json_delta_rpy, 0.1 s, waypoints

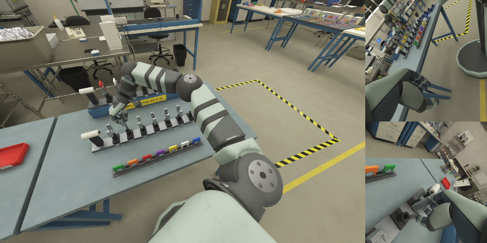R 597 -79 137, 0 -1 -100, 21 98 -1, 12, tips 13 27 104, 17 52 105, 3 50 105, -10 49 102. L 197 482 159, -8 9 -99, -61 79 12, 30, tips 13 -18 104, 17 -60 105, 3 -60 105, -11 -61 103. Base. Head -41 50. Camera 112 -49 601, 48 -42 -77, -66 -75 0

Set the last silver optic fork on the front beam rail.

{"right": {"position": {"x": 0.0, "y": 0.5, "z": 0.2}, "grip": 0.00, "thumb": {"thumb_x": -0.7, "thumb_y": 9.3, "thumb_z": -3.0}, "index": {"index_x": -0.2, "index_y": -4.9, "index_z": -1.8}, "middle": {"middle_x": 0.2, "middle_y": -3.6, "middle_z": -1.6}, "ring": {"ring_x": 0.1, "ring_y": -1.6, "ring_z": -0.6}}, "left": {"position": {"x": 0.2, "y": -0.5, "z": 0.2}, "rotation": {"roll": -0.1, "pitch": 0.1, "yaw": -0.4}, "thumb": {"thumb_x": -0.7, "thumb_y": 0.2, "thumb_z": 0.0}, "index": {"index_x": 0.0, "index_y": -0.3, "index_z": 0.0}, "middle": {"middle_x": 0.0, "middle_y": -0.2, "middle_z": 0.1}, "ring": {"ring_x": 0.0, "ring_y": 0.5, "ring_z": 0.0}}, "base": {"forward": -0.1, "left": 0.0, "turn_left": 0.0}}
